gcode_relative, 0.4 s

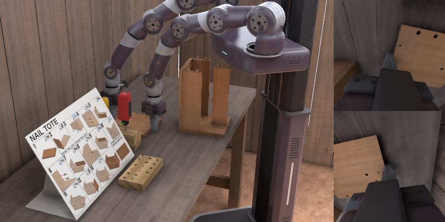R 529 -287 776, 2 -1 -100, 75 -66 2, 0. L 370 -146 773, -1 1 -100, 75 -66 -1, 0. Base. Camera 738 1562 1663, -22 -88 -42, -97 24 0

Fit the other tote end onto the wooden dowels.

T1 G91 G1 X-2.0 Y2.2 Z13.7 A0.0 B0.0 C0.0 S0.2
T2 G91 G1 X3.0 Y-2.5 Z16.7
